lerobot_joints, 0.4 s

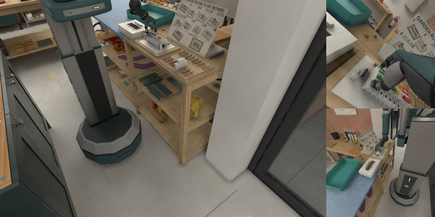R joints -90 58 118 -32 0, 48 487 935, 0 0 -100, 1 100 0, 27, tips 15 17 124, 15 73 125, 6 45 63. Torso joints 861. Base. Camera 1237 -223 1486, -61 40 -68, 57 82 -3
{"j1.pos": -89.6, "j2.pos": 57.7, "j3.pos": 117.6, "j4.pos": -32.4, "j5.pos": 0.2, "grip.pos": 28, "thumb_x.pos": 15.0, "thumb_y.pos": 17.4, "thumb_z.pos": 124.0, "index_x.pos": 15.2, "index_y.pos": 73.2, "index_z.pos": 125.3, "middle_x.pos": 6.3, "middle_y.pos": 44.8, "middle_z.pos": 63.0, "t1.pos": 860.8, "forward.pos": 0.0, "left.pos": 0.0, "turn_left.pos": 0.0}

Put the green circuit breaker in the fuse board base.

{"j1.pos": -89.5, "j2.pos": 54.0, "j3.pos": 120.7, "j4.pos": -31.7, "j5.pos": 0.1, "grip.pos": 41, "thumb_x.pos": 15.0, "thumb_y.pos": 9.3, "thumb_z.pos": 124.0, "index_x.pos": 15.2, "index_y.pos": 83.8, "index_z.pos": 125.3, "middle_x.pos": 6.3, "middle_y.pos": 43.3, "middle_z.pos": 69.0, "t1.pos": 861.1, "forward.pos": -0.1, "left.pos": 0.0, "turn_left.pos": 0.0}
